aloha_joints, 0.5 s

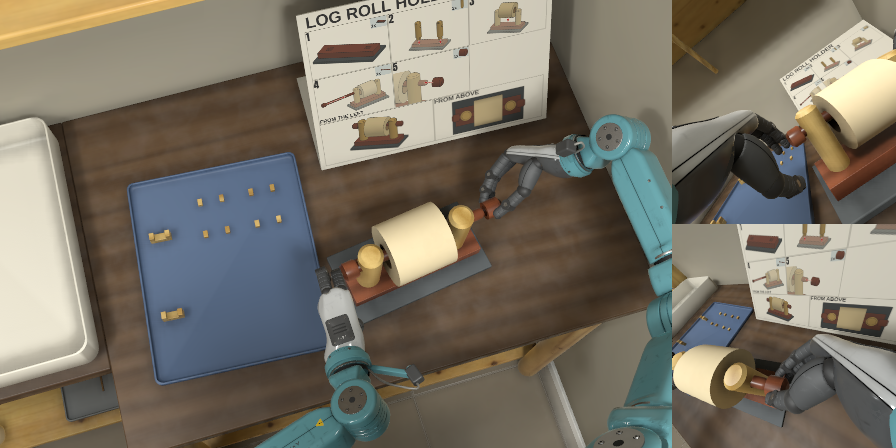R joints 35 53 -18 65 96 -82 17, 477 -386 122, -32 78 -55, 87 0 -50, 22, tips 17 27 125, 20 65 126, 4 64 125. L joints 42 5 -80 101 -27 -78 85, 459 -100 105, 48 -23 -85, -86 5 -50, 46, tips 16 -16 124, 21 -77 126, 4 -77 125. Torso joints 350. Base. Camera 163 67 1370, 30 -16 -94, -46 -89 0
[0.737, 0.096, -1.405, 1.757, -0.469, -1.358, 1.483, 0.48, 0.016, -0.016, 0.124, 0.021, -0.077, 0.126, 0.004, -0.077, 0.125, 0.617, 0.929, -0.313, 1.140, 1.679, -1.424, 0.294, 0.23, 0.017, 0.027, 0.125, 0.020, 0.065, 0.126, 0.004, 0.064, 0.125, 0.350, 0.000, 0.000, 0.000]

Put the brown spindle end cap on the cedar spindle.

[0.737, 0.095, -1.404, 1.758, -0.469, -1.358, 1.483, 0.49, 0.015, -0.015, 0.125, 0.021, -0.077, 0.126, 0.004, -0.077, 0.125, 0.591, 0.917, -0.311, 1.208, 1.676, -1.398, 0.350, 0.08, 0.017, 0.047, 0.120, 0.020, 0.055, 0.123, 0.005, 0.056, 0.122, 0.350, 0.000, 0.000, 0.000]
